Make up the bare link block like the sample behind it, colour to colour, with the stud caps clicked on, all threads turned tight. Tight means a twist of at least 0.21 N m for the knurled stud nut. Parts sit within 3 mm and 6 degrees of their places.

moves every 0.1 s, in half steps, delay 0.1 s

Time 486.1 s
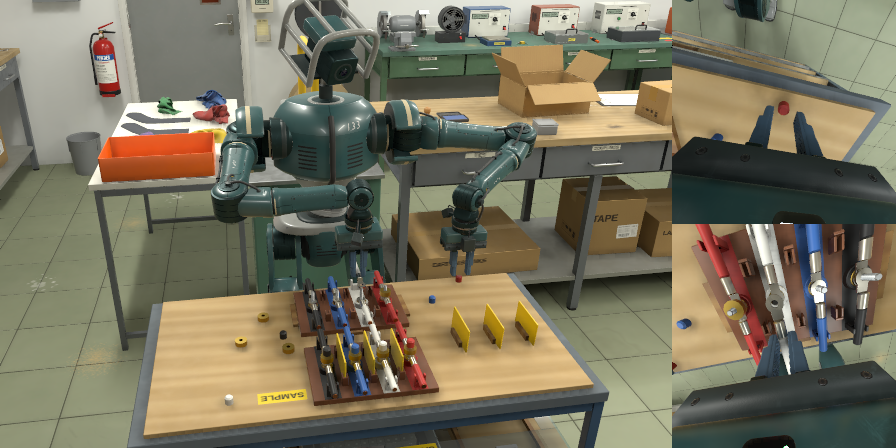C526 R510708595500600500401500484013e435656590 L579722619500600500599500517029e623648677

R500540500 L500520500
R500536500 L500510500
R500522500
hold
R500500500
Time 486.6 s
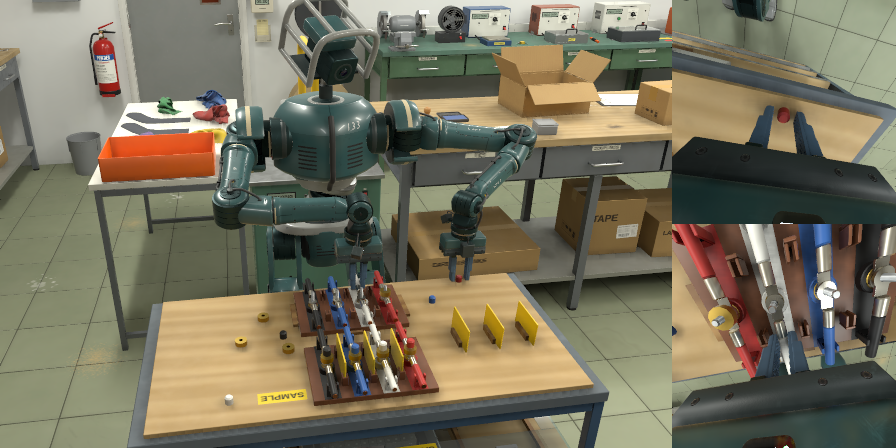C526 R510717595500600500401500484013e435660591 L579726619500600500599500517029e623649676

L500500500500500500480
hold
hold
hold
hold
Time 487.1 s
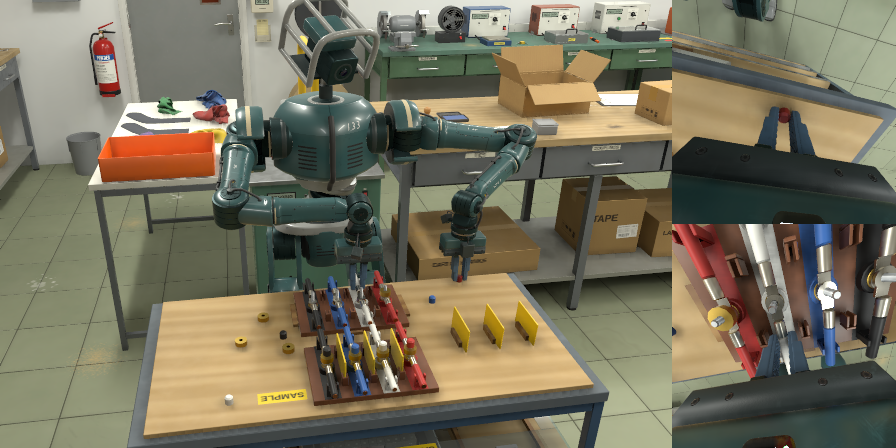C526 R510717595500600500401500484013e435660591 L579726619500600500599500517016e623649676

hold
R500500500500500500510
R500500500500500500508
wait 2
R500488500500498500500 L493490496
R497464497500496500500 L483472489
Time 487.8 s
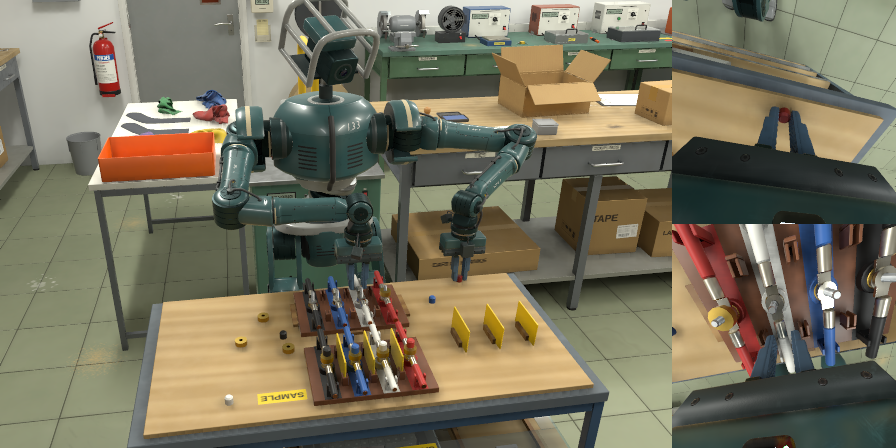C526 R510717595500600500401500484021e435660591 L579726619500600500599500517016e623649676

R487448482500480500500 L456462471
R471444461500452500500 L423462450
R455456440500426500519 L402466435
R447476426500408500500 L396466432501500501500
R441492420500400500500 L397466433e443496383
